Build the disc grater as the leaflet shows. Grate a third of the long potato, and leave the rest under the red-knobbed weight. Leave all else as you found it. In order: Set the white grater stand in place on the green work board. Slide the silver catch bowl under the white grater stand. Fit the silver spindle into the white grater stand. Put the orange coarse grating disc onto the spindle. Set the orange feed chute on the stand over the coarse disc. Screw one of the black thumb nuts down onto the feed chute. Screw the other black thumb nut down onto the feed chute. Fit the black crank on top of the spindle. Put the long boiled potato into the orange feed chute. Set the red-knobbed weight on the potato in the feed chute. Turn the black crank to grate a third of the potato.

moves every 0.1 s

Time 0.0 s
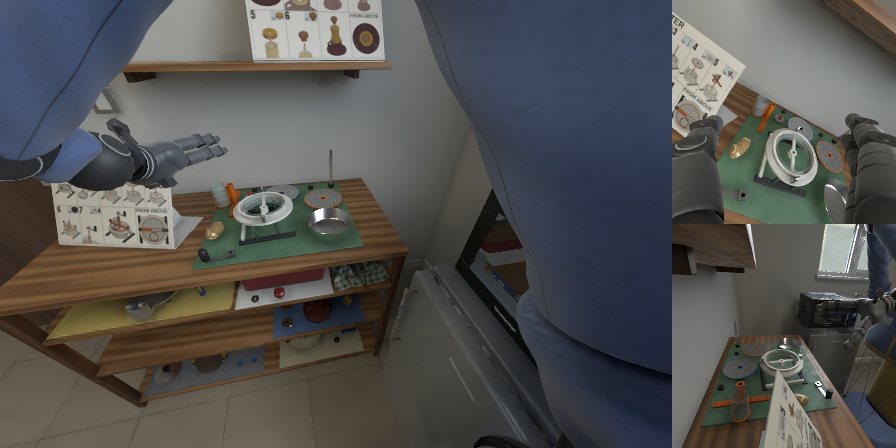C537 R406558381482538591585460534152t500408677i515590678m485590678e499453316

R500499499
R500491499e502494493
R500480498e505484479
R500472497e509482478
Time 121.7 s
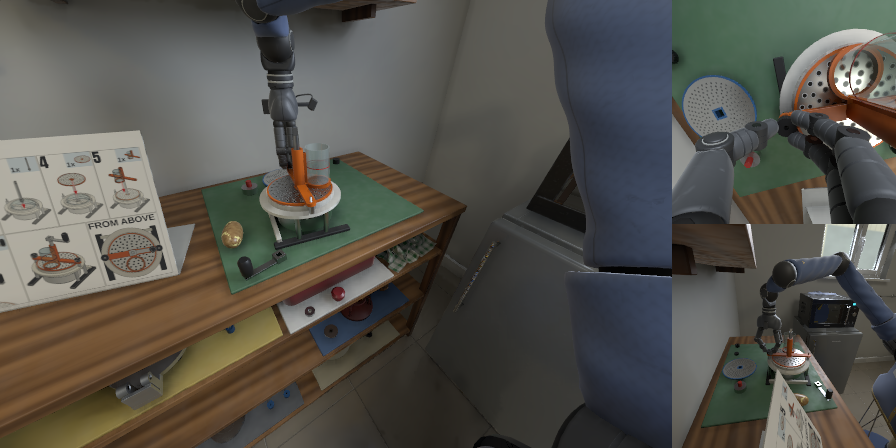C537 R465565404499600500505500400013t500481676i515518678m485516677e560464346

R501498498500548500500
R502498498499547500500e503513511
R501498497499547500500
R501498497500548499500
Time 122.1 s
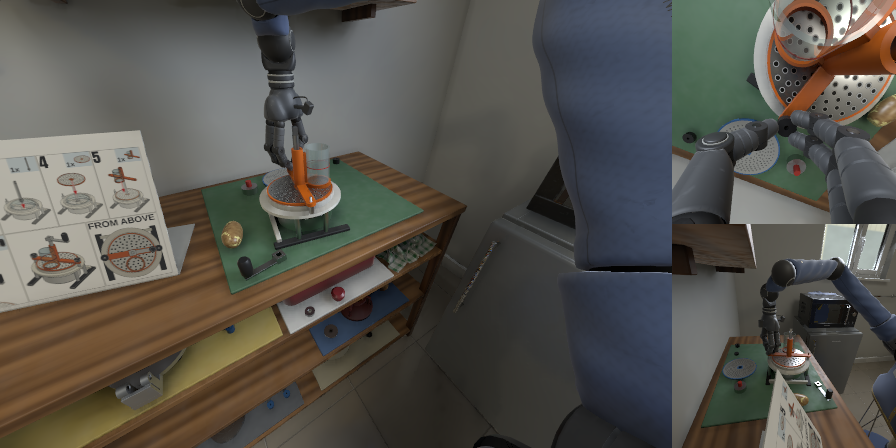C537 R465565404499600500444500417013t500481676i515518678m485516677e563470350

R501498497499548500500e501511509
R500498496499547500500e500507505
R500498496500545499500e499504503
R499498496500542500500t500520491i500483493e497498499
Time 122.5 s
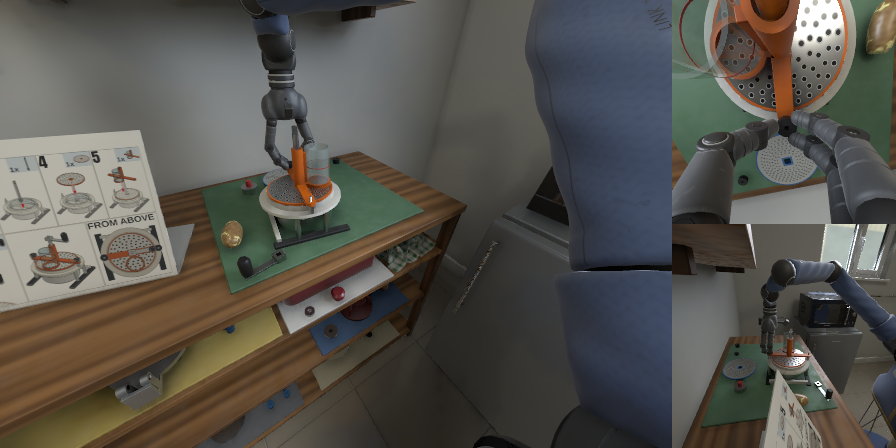C537 R466565403500600500401500484013t500482676i515518678m485517678e564473353

R499498496500543500500e497496497
R499498497499545500500e498503502
R498498497499546500500e498501502
R498498497500544500500m500486495e497497499
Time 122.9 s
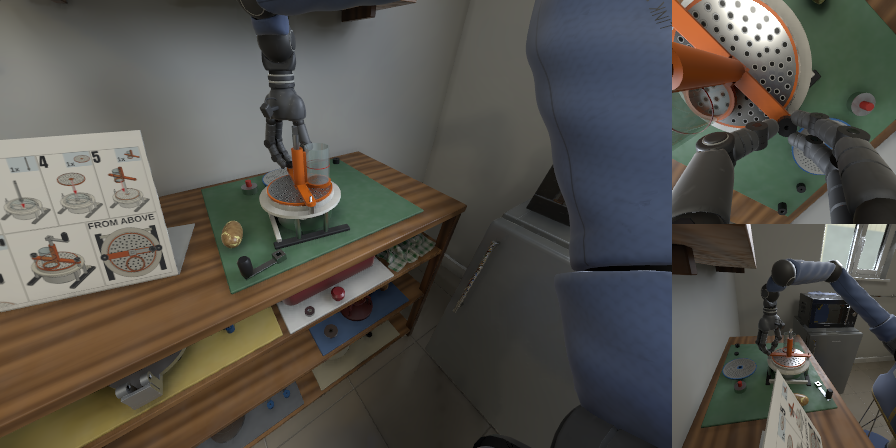C537 R466565403500600500414500551013t500482676i515518678m485516677e563472352

R498498497500541500500e498501501
R498498497500537500500e496496496
R498498498500530500500t500516493i500486495m500489496e493485488
R498498498500518500500t500506498i500495499m500496499e494488490
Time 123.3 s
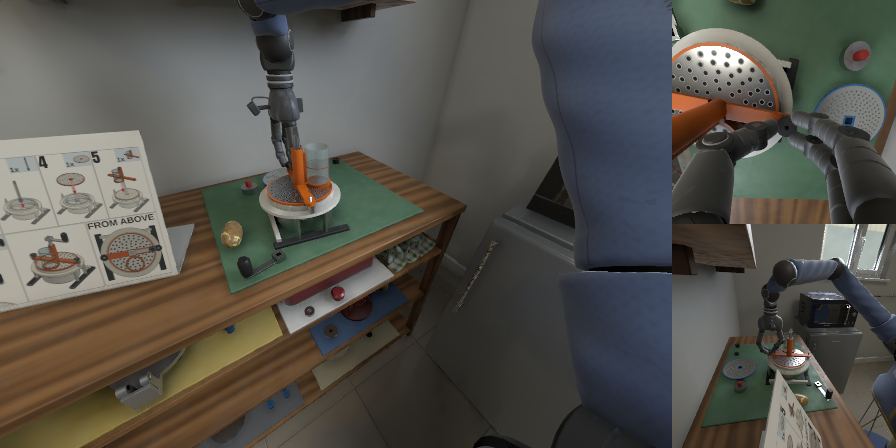C537 R465565402500600500454500589013t500482676i515518678m485517678e562468349

Rt500499500i500501500m500501500
Rt500498500i500502500m500502500
Rt500497500i500503500m500503500
Rt500497500i500503500m500503500
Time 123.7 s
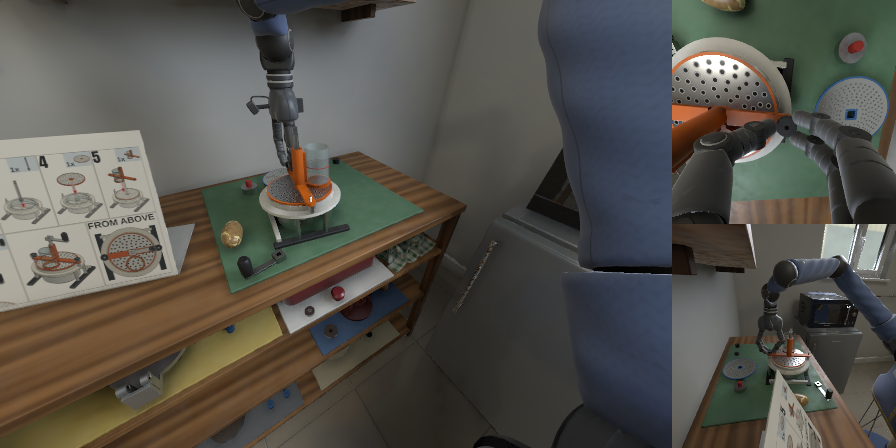C537 R465564402500600500459500591018t500479676i515521678m485519678e561467348

Ri500503500m500503500
Rm500502499
hold
hold
R499499499500499500500t500497500i500502500m500503501
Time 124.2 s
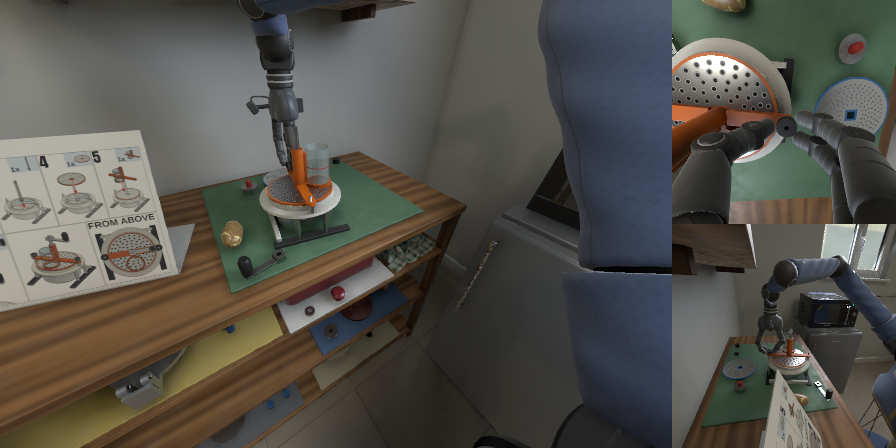C537 R465564402500600500459500591024t500477677i515524678m485522677e561467348

R499498499500489500500t500494500i500504500m500506501e496492494
R500498499500477500500
R500496498501466500500e495489490
R500498499501457500500e494489489
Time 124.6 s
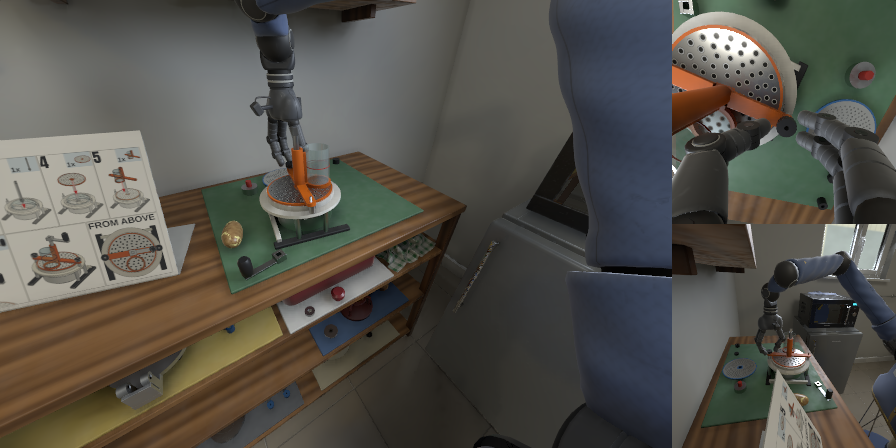C537 R465564402500600500426500567034t500471677i515527679m485528678e560462344

R499497500501452500500
R500498500500450500500e492488489
R500497500500450500500
R499497500501450500500e490487487
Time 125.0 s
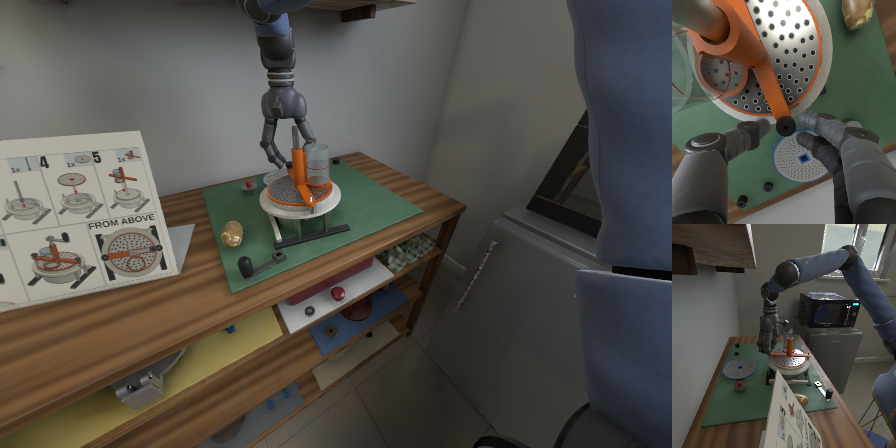C537 R466564403500600500400500496034t500471677i515527679m485528679e557456338

R498498500501450500500
R499498500501450500500e489488486
R499499500501450500500
R498499499501450500500
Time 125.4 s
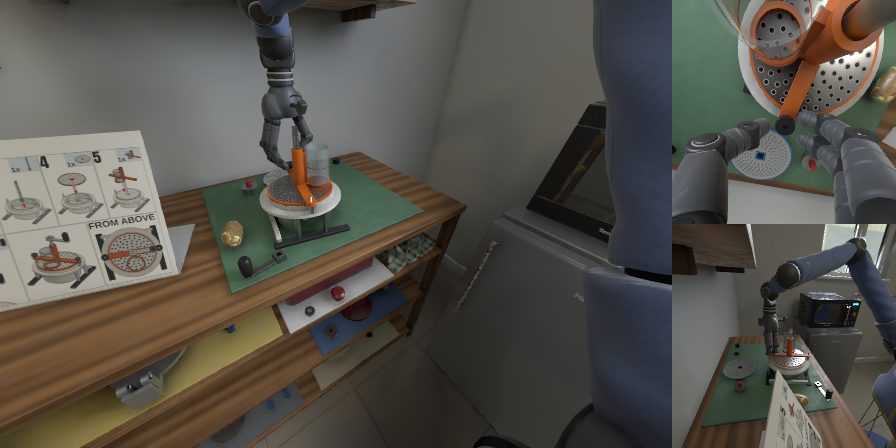C537 R465563404500600500431500427034t500471677i515527679m485528679e552450331

R498499499501450500500e486489486
R498499500500450500500
R498498499500450500500
R498498499501450500500e485490484
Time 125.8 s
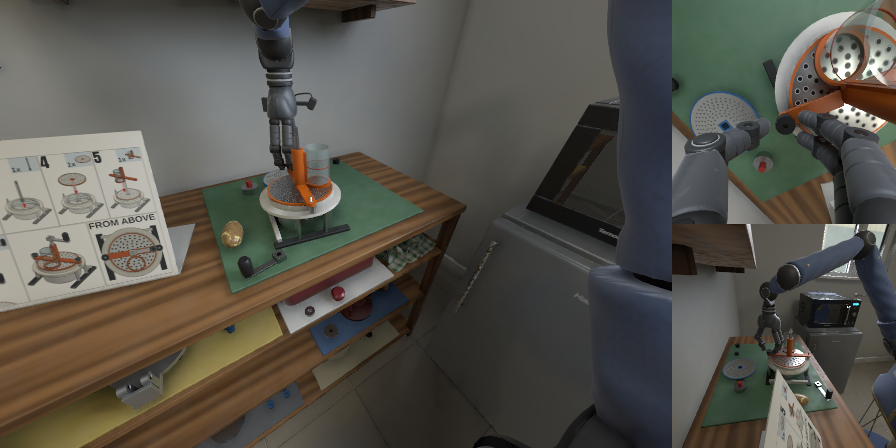C537 R465564404500600499502500400034t500471677i515527679m485528679e546445324

R499498498501452500500
R498498498501453500500
R498499499501454500500e495498497
R499499498500455500500e500502503
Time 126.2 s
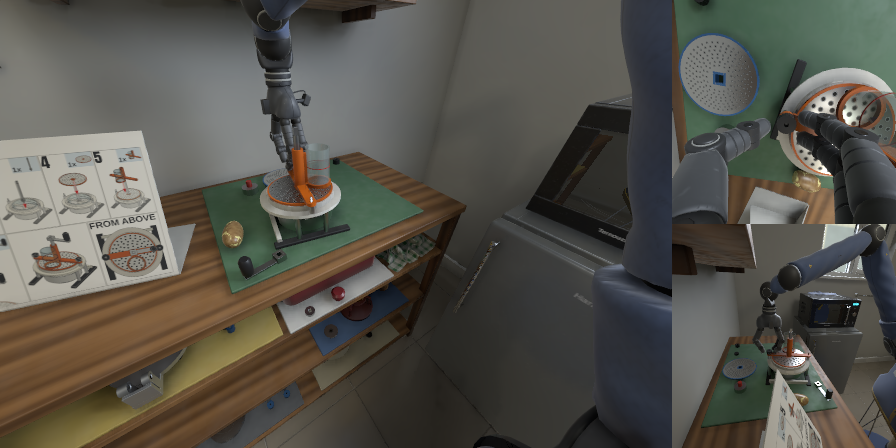C537 R464564404500600500568500427034t500471677i515527679m485528679e541441318

R500499498500455500500e501502503
R499499498500455500500e500501502
R498499498500454500500e499501503
R498499498501454500500e499502503
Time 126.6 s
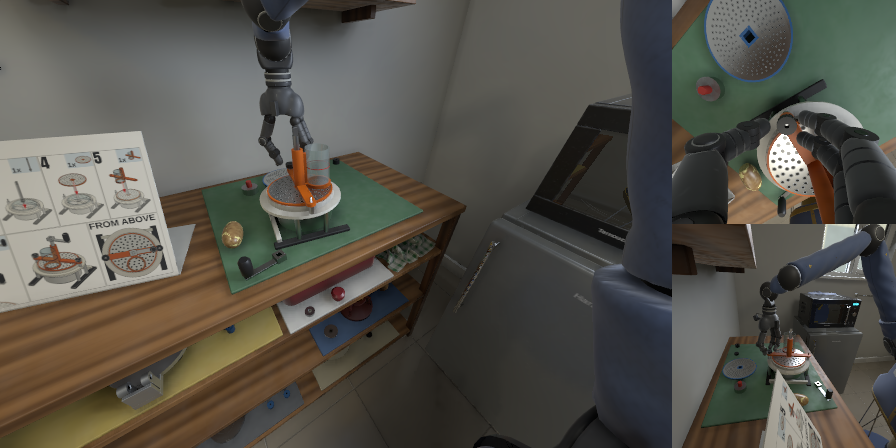C537 R464564403500600500599500488034t500471677i515527679m485528679e541441318

R499500498501455500500e500502502
R500500497500455500500e500502502
R500500497500454500500e500502503
R500500498500454500500e500502503
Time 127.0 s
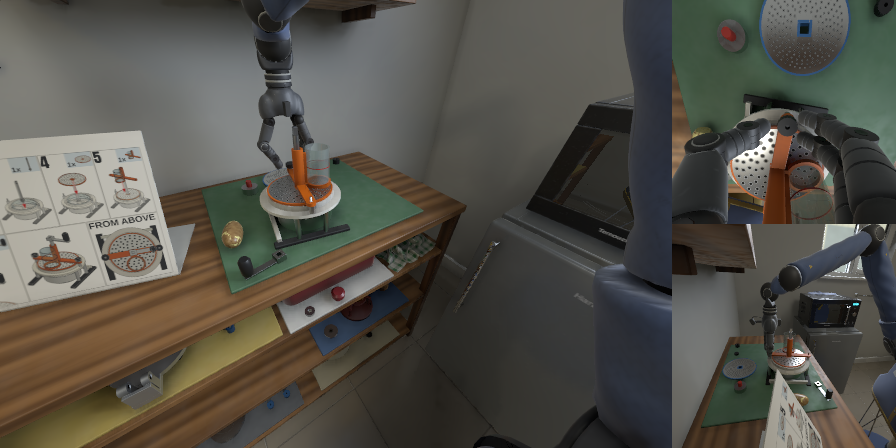C537 R464564403500600500588500548034t500471677i515527679m485528679e541441318

R500499498500455500500t500501500i500498500m500498500e499502503
R500499498501460500500t500502499i500497499m500497499e503504507
R500500498501467500500t500506498i500494498m500494498e508507512
R500500499500478500500t500502499i500498499m500498499e507508513
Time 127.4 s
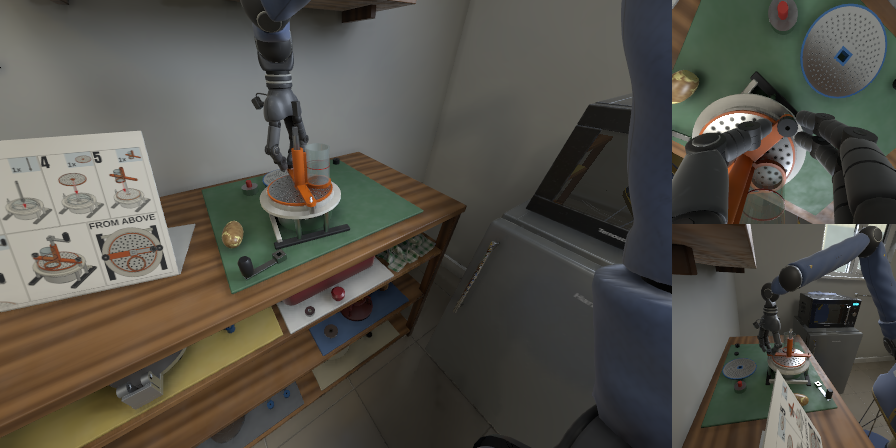C537 R465565402500600500540500591027t500474675i515524677m485524677e543442320

Rt500505499i500496499m500496499
Rt500498501i500502501m500502501
Ri500501501m500501501
Rt500505501i500497501m500493501
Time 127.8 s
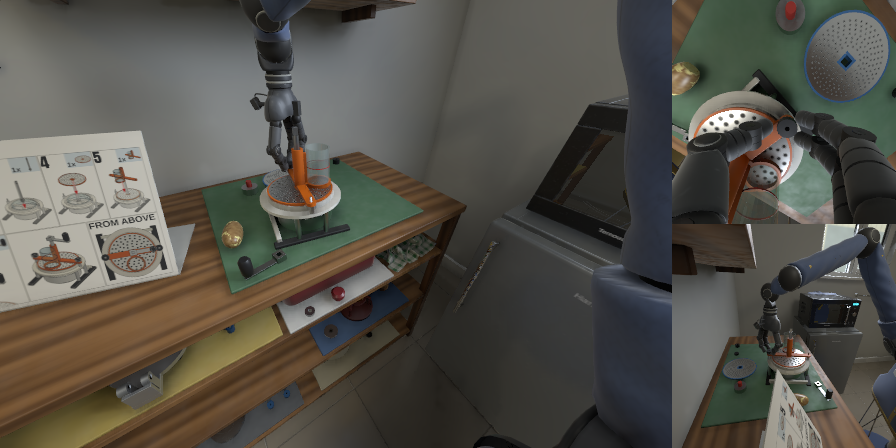C537 R465565402500600499537501593028t500474676i515524678m485525678e544443321

Rt500509501m500490500
Ri500495500m500495500
Ri500495500m500501499
Rt500502499i500499499m500497499
Rt500510496i500493497m500489497
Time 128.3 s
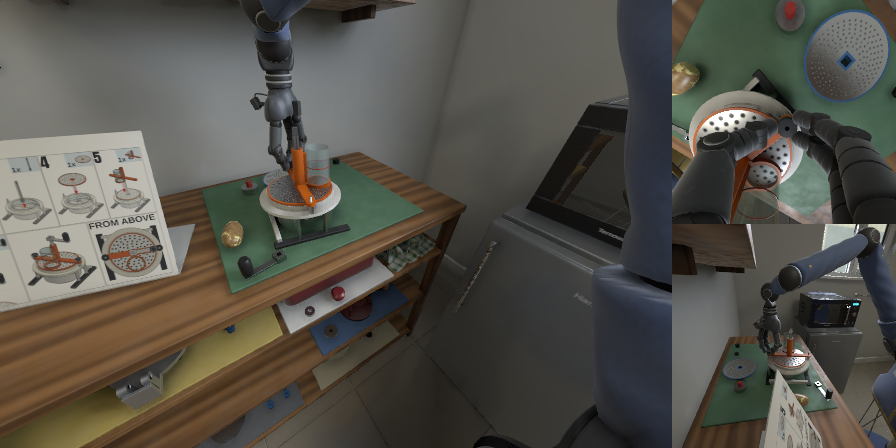C537 R465565402500600499537501593016t500481677i515520678m485520678e544443321

Rt500516493i500488495m500484495
hold
hold
R499499499500511500500m500486495e507508512
R499499499500525500500
